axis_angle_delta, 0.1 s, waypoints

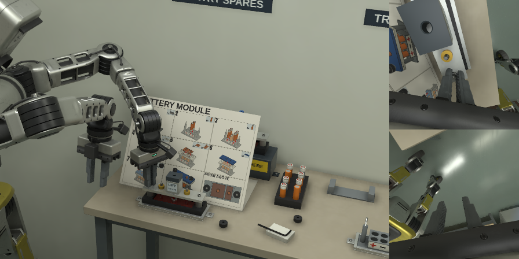R 348 27 196, -5 -17 -98, 95 -30 0, 32. L 443 235 75, 0 0 -100, -64 -77 0, 9. Base. Camera 842 -1295 1078, -15 88 -46, 98 18 3

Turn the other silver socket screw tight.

right position: 0.0 0.0 0.0; rotation: 0.80 0.05 -0.60 0.3
left position: -0.1 0.0 0.0; rotation: 0.38 0.89 0.27 0.3; gripper: 0.0
base: 0.0 0.0 0.0
